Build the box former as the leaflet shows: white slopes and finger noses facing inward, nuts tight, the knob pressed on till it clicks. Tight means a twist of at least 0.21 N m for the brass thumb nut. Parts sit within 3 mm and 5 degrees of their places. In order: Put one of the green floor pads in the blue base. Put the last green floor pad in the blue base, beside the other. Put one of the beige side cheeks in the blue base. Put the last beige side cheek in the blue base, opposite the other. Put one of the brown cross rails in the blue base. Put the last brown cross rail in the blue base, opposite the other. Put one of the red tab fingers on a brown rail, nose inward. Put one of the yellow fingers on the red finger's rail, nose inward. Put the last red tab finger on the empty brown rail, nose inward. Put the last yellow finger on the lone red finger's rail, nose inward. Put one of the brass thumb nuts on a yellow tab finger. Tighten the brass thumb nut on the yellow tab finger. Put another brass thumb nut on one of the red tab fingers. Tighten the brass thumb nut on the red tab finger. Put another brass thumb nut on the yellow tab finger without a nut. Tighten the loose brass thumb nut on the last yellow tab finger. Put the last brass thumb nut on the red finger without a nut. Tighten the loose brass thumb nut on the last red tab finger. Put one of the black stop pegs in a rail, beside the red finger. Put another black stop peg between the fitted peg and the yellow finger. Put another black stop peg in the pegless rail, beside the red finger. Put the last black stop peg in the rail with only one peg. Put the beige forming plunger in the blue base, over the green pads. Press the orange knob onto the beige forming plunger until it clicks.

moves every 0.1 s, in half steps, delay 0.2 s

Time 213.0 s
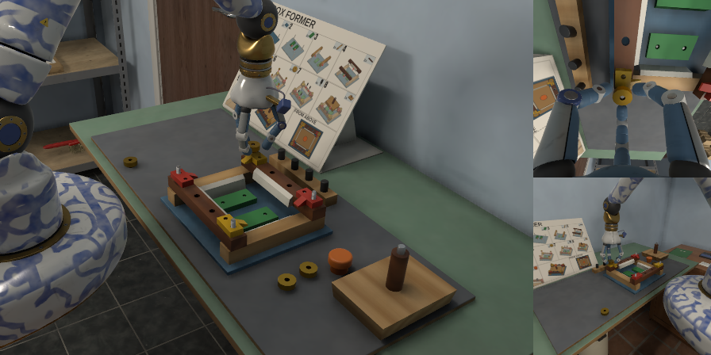C531 R495631496499600502402499481035t500475647i521513646m477513646e445519454

hold
hold
Rt500503500i499499501m502499501
R498500500500502500500t500505500i497497501m504498501e506500495
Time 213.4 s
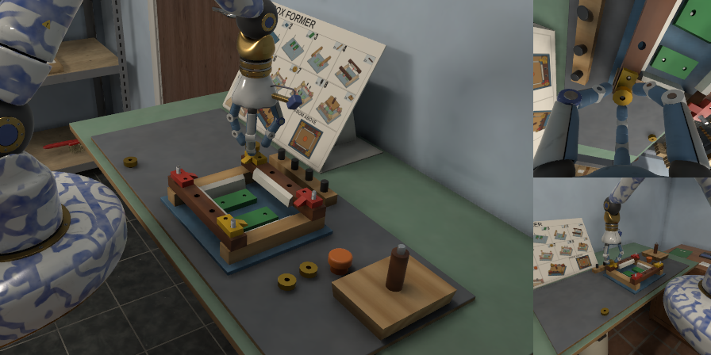C531 R496631496499600503409500460035t500475647i521513646m477513646e446518452

R498500500500504500500t500505500m504498500e509500491
R500498498500510500500t500505500i495497500m506497500e506500495
R500498500500536502500t500501500i495497500m506497500
R500500500500568502500t500501499i498499499m501499499
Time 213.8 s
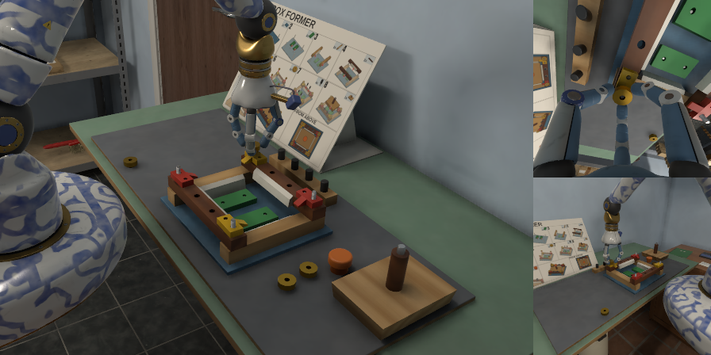C531 R495631496499600503408500462027t500479647i519511647m481511647e448518451

R500500500498594502500t500507497i490496495m508494495
R500500500498606502500t500514494i483492491m515489491
R502500500500612502500t500517492i478490487m521486487
R502498500500612502500m520486488e478506524
